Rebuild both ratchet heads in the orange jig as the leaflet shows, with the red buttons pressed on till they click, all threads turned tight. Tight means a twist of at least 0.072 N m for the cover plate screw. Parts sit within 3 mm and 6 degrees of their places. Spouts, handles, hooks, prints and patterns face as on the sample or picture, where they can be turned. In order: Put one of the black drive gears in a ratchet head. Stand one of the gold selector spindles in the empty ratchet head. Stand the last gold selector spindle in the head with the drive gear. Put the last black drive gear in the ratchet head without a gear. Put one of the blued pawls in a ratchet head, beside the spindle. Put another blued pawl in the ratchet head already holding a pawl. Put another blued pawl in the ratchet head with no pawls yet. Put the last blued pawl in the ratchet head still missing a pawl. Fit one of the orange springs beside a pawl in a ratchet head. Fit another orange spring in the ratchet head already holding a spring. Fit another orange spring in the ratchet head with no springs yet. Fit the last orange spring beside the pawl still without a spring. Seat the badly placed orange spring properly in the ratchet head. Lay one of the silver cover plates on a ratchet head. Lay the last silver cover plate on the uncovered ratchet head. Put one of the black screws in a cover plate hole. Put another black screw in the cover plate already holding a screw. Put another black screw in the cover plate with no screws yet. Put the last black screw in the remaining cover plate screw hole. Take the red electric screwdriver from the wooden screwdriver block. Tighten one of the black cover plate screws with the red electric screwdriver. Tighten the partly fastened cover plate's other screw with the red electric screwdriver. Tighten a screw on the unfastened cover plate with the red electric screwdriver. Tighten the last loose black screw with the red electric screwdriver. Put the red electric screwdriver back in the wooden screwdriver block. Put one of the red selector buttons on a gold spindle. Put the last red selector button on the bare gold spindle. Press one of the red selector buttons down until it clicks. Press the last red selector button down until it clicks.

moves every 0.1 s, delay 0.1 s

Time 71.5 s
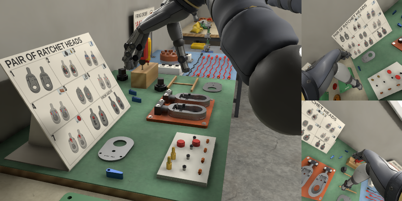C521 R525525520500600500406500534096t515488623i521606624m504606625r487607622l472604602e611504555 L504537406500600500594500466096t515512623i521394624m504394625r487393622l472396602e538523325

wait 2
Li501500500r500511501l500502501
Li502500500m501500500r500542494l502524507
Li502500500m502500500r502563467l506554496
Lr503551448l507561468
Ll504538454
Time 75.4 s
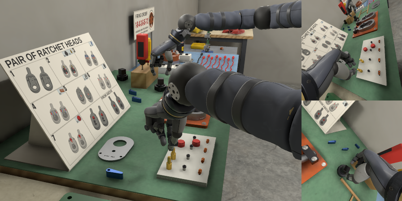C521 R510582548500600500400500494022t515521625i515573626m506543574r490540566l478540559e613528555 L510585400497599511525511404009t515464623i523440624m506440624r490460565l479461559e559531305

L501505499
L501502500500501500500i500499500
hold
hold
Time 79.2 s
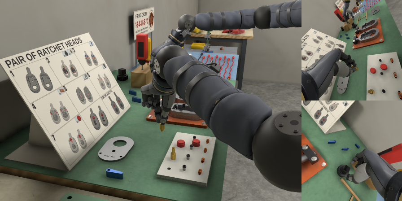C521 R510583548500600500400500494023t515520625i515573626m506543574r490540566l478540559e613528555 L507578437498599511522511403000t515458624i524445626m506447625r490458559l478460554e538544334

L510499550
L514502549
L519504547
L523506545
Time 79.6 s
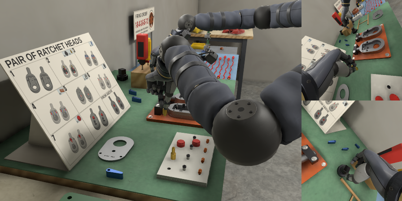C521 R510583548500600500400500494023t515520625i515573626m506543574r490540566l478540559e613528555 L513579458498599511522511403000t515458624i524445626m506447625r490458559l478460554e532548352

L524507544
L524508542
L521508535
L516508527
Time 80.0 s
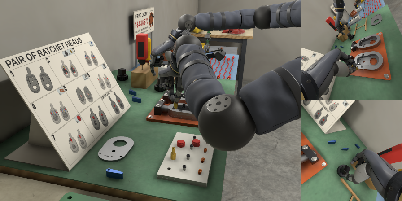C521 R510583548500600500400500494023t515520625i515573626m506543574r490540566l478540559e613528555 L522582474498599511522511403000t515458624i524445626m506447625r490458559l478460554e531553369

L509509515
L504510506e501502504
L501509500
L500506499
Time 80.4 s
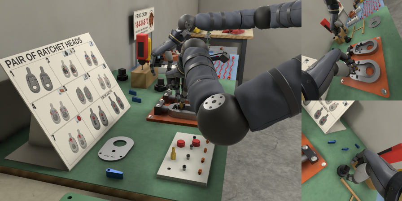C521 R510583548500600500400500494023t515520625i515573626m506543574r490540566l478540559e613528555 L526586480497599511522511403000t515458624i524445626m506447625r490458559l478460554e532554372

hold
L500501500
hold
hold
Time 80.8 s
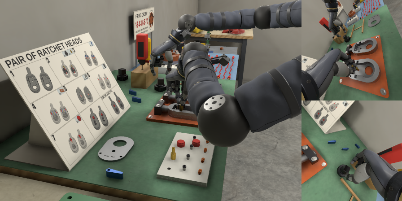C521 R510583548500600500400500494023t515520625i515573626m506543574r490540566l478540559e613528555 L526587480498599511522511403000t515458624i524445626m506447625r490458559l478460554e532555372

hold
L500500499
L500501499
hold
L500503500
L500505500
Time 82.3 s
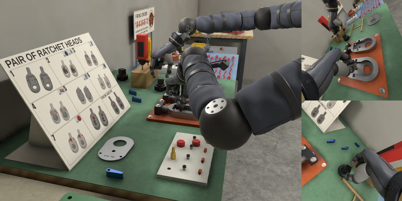C521 R510588548499600500400499499023t515520625i515573626m506543574r490540566l478540559e613530554 L525590480498599511522511403000t516456623i524446624m506445624r490460561l479461556e533556371

R500509500 Lt500515502i500490501m500490502l501502503
R500504500 Li500491501m501492501r500500502l500500502
Lt500504501i500494501m501495501r500500502l500500502
Lt500501500i500496500m501497500r500500502
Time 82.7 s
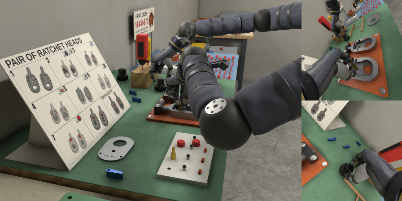C521 R510589548499600500400499499023t515520625i515573626m506543574r490540566l478540559e613531554 L525590480498599511522511403017t515468625i524436625m506435626r490460564l479462558e533556371

Rt500506500i500495500 Lt500501500i499498500r500500502l500500501
Lm500500499
Rt500506500i500494500 Lm500501500
Rt500505500i500494500 Li499501500m500502500
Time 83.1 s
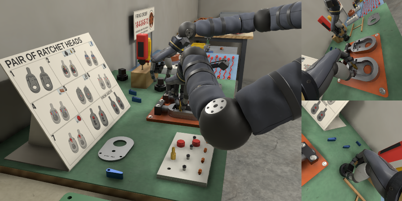C521 R510589548499600500400499499015t515526625i515569626m506543574r490540566l478540559e613531554 L525590480498599511522511403018t515468624i524435625m506435625r490460566l478462559e533556371

Rt500505500i500494500 Lm501502500
Rt499500500i500494500 Li499502500m501503499
Rt500504499i500495499 L500500500
Rt501512496i502488496m500500498r500501498l501500499
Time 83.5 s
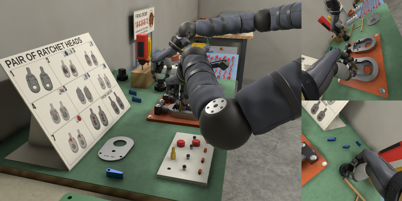C521 R510589548499600500400499499012t515527625i515565626m506543574r490540566l478540559e613531554 L525590480498599511522511403017t515468624i524437625m506437625r490460566l478462559e533556372

Rt502521494i503481493m500500497r500500497l501500497
Rt502522492i503479492m500500497 L500500500i500501500m501502500
Rt502522493m500500497r500500497 L500497500
Rm500500497r500500497l500500498 L500493500
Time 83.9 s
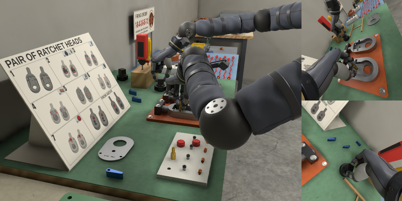C521 R510589548499600500400499499010t515529624i515563625m506544571r490540562l479540556e613531554 L525589480498599511522511403016t515469625i524438625m507438625r490460566l478462559e533556372

Rm500500497r500500497l500500498 L499488496m500501500
Rm500500497r500500497l500501498 L499483490i499500500
L496480478
Rm500500497r500501497l500501498 L494479465
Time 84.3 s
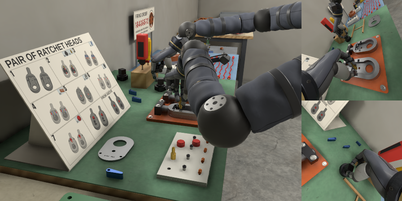C521 R510589548499600500400499499010t515529624i515563625m506544568r490540560l479540554e613531554 L525583475497599511522512403016t515469625i524438625m506438625r490460566l478462559e532553367

L492479454
Rm500500497l500501498 L492480449
Rm500500497r499501498l500501498 L492484448
L492490447
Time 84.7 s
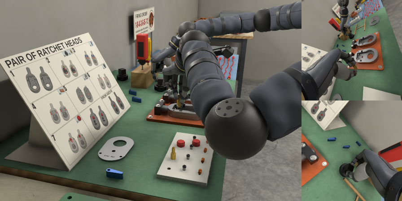C521 R510589548499600500400499499010t515529624i515563625m506544564r490541557l478542551e613531554 L521575452497599512522512403016t515469625i524438625m506438625r490460566l478462559e533548348

R501497499m500501499r500501499 L492497447
R501491499 L492503447
R505482493500501500500t501522493r500502500 L492510447
R512472483500503500500 L492517448
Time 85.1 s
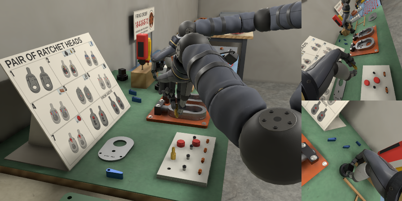C521 R511586547500600500400500499010t515529624i515563625m506545563r490542556l478542551e614530555 L517576432497599511522512403016t515469625i524438625m506438625r490460566l478462559e542543326

R521467473500505500500 L493520450e527484461
R527467466500507500500 L493520453e525483467
R531475462500508500500e519488507 L495517463
R533487459500508499500e515492505 L497511478
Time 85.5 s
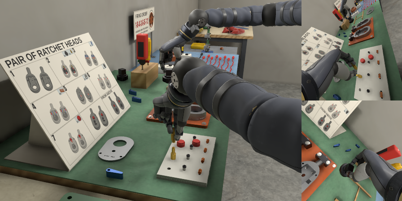C521 R521574533499600500400499509010t515529624i515563625m506545563r490543556l478542551e622525558 L514584412497599511522512403016t515469625i524438625m506438625r490460566l478462559e553536312

R534496458500508499500e511498503 L498505490
R534501457500509499500e505502501
R533505458499509500500e501506499
R532510459499508500500e497508498
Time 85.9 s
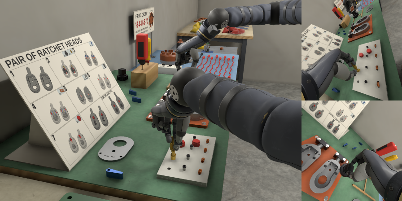C521 R536575515499600500402499522010t515529624i515563625m506545563r490543556l478542551e625525559 L514586410497599511522511403016t515469625i524438625m506438625r490460566l478462559e554535310

R526513466500506499500e493510497 Lm500500499
R517512477500504499500e493509497
R509510488500503499500e495506498
R504507495e497503499
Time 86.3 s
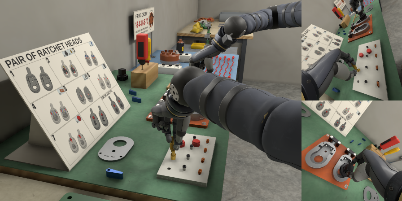C521 R544580505500600500404500529010t515529624i515563625m506545563r490543556l478542551e623529557 L514586410497599511522511403016t515469625i524438625m506438625r490460566l478462559e554535310

R502504499e500501500
R501501500 Lm501500501
R500499500
hold
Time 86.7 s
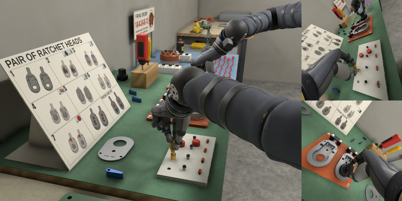C521 R544582504500600500404500529010t515529624i515563625m506545563r490543556l478542551e623529557 L514586410497599511522511403016t515469625i524438625m506437625r490460566l478462559e554535310

hold
hold
R499498500
hold
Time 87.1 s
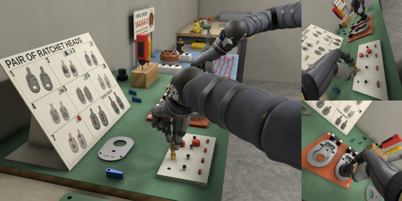C521 R544582504500600500404500529010t515529624i515563625m506545563r490543556l478542551e622529557 L514586410497599511522511403016t515469625i524438625m506437626r490460566l478462559e554535310

R499500499 Lm500501500
R500503499
R500507500 Li499499500m500502499
R500510500
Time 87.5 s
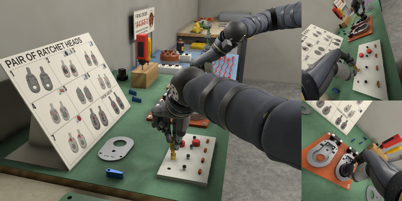C521 R544584504500600500404500529010t515529624i515563625m506545563r490543556l478542551e622530557 L514586410497599511522511403016t515469625i524438625m506437626r490460566l478462559e554535310

R501509500
R501505499
R500502500
hold
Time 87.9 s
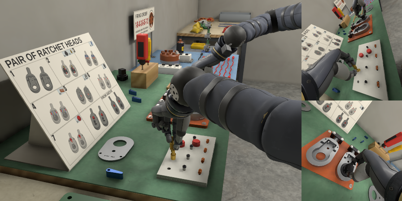C521 R544587504500600500404500529010t515529624i515563625m506545563r490543556l478542551e622532557 L514586410497599511522511403016t515469625i523438625m506438625r490460566l478462559e554535310

hold
hold
Li500500501
R500500500t502511497i502489497 L499501500m501501500
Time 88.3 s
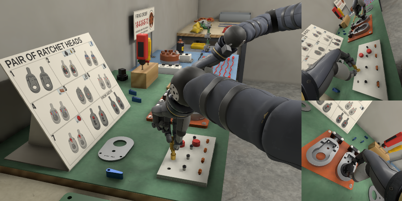C521 R544587504500600500404500529010t515529624i515563625m506545563r490543556l478542551e622532557 L514586410497599511522511403016t515469625i523438626m506438625r490460566l478462559e554535310

Rt500499500i500499500 L498504500
Rt500499500i500502500 L498508500
Rt500498500i500503500 L499512501
Rt500497500i500504500 L499512501i500500499
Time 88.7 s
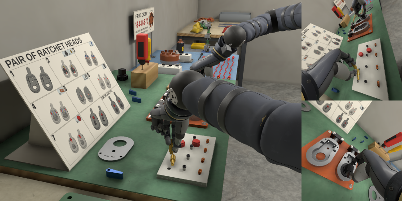C521 R544587504500600500404500529014t514526625i515566626m506545563r490543556l478542551e622532557 L513589410497599511522511403016t515469625i524438626m507438625r490460566l478462559e554537311

Rt500494500i500507500m500500502r500499502l500499501 L500509501m500500499
R500498500m500499506r500498506l501497503 L500504500t500495500i500507500m500506500
R500495499m500500506r500499504l500499504 L500502500i500505500m499500500
R500489500t501499500i500501500m500500506r500497504l500499503 Lt500495500i500506500m500499501
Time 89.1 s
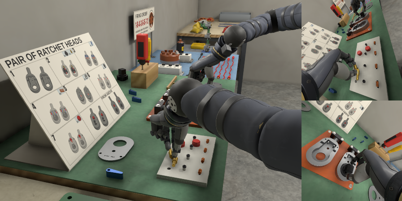C521 R544586504500600500404500529022t514521625i515572626m506544568r490542561l478540554e622531557 L513592410497599511522511403009t515465625i524442626m506441625r490460566l478462559e554538311

R500483503500499500500m500500505r500498504l500501504 Lt500495500i500507499m500497500
R501480510500496500500m500499504r500499505 Lt500495500
R502479520500492500500 Lt500495500
R503477529499488500500m500500502l500500501 Lt500499500i499501500m500501500
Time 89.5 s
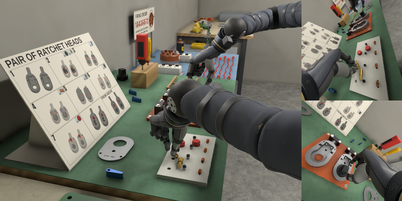C521 R544578508500600501403500523022t515521625i515573626m506543573r490540566l478541558e627527559 L513592410497599511522511403002t515460625i524449625m506438625r490460566l478462559e554538311

R503474536499485500500 Lt500495498i499503499m500505499r500500499l501499499
R503473537500484501500l500499501 Lt500494498r500500497l501499498
R502476534500485501500 Ll501500497
R501482525500489500500 Lt500497499r500500497l500500497
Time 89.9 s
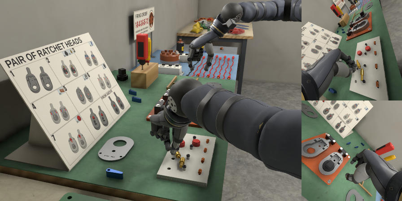C521 R545567523500600500400500501022t515521625i515573626m506544574r490540566l478540558e641520561 L513591410497599511522511403000t515457624i524449625m506443624r490460563l479461557e554538311

R501489514500493500500l501500501 Lr500500497
R500495506 L500499500r500499498l500499499
L500496500l500499499
R500500501l500499500 L501492503
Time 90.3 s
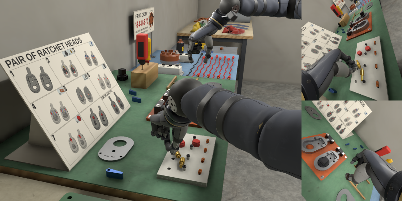C521 R545564527500600500400500495022t515521625i515573626m506544574r490540566l479540559e643519561 L513591410497599511522511403000t515457624i524449625m506443624r490459561l479460555e554537311

L502489508
L504485519
L507483532
L509480543
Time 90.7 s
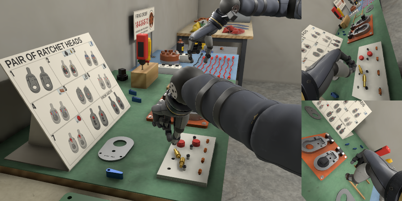C521 R545564527500600500400500495022t515521625i515573626m506544574r490540566l479539559e643519561 L515585418497599511522512403000t515457624i524449625m506443624r490459561l478460555e550539316

L510479547
L510479549
L511479549
L511482550
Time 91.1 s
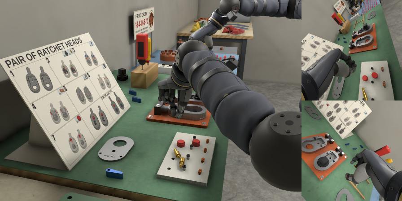C521 R545564528500600500400500495022t515521625i515573626m506544574r490540566l479539559e643519561 L520575442497599511522511403000t515457624i524449625m506443624r490459561l478460555e539545333

L511487550e478504549
L511493551
L510497551
L511502551
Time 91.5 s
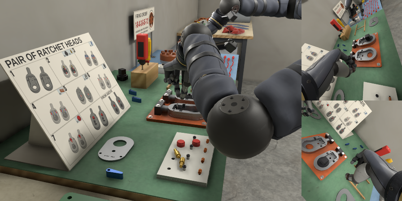C521 R545564528500600500400500495022t515521625i515573626m506544574r490540566l479539559e643519561 L524572464498599511522511403000t515457624i524449625m506443624r490459561l478460555e531547355

L511506551
L512510551
L511513551
L511515550
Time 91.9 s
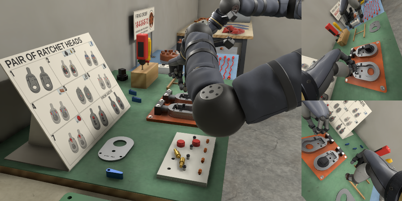C521 R545564528500600500400500495022t515521625i515573626m506544574r490540566l479539559e643519561 L529577486498599511522511403000t515457624i524449625m506443624r490459561l478460555e530550377

L511516550
L510515546e509501542
L508513538
L505512526
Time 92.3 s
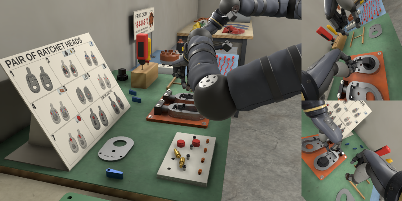C521 R545564528500600500400500495022t515521625i515573626m506544574r490540566l479539559e643519561 L533583505498599511522511403000t515457624i524449625m506443624r490459561l478460555e534551395

L503513513
L501511503
L500509500
L499505499
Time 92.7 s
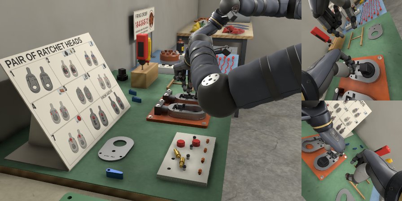C521 R545564528500600500400500495022t515521625i515573626m506544574r490540566l479539559e643519561 L534587507498599511522511403000t515457624i524449625m506443624r490459561l478460555e536553398

L500502500
hold
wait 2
Ri500501500
Rt499493501i499510501
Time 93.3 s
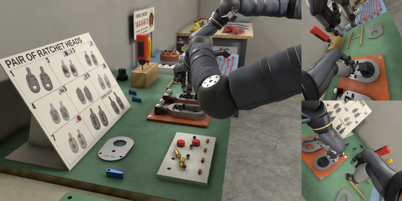C521 R545564528500600500400500495022t515521625i515573626m506544574r490540566l479539559e643519561 L534588507498599511522511403000t515457624i524449625m506443624r490459561l478460555e536553398

Rt499481501i499521501
Rt500472499i500527499
Rt501474498i501523497
hold
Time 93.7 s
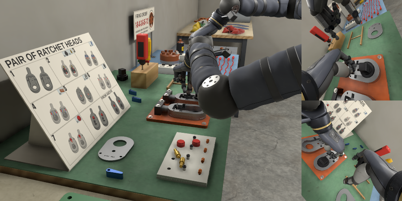C521 R545564528500600500400500495063t515495625i515601625m506544574r490540566l479539559e643519561 L534588507498599511522511403000t515457624i524449625m506443624r490459561l478460555e536553398

hold
hold
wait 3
R499500496t500511501i500493501 L499498496
R498500491499499500500t500516500i500488501 L497495490499500500500
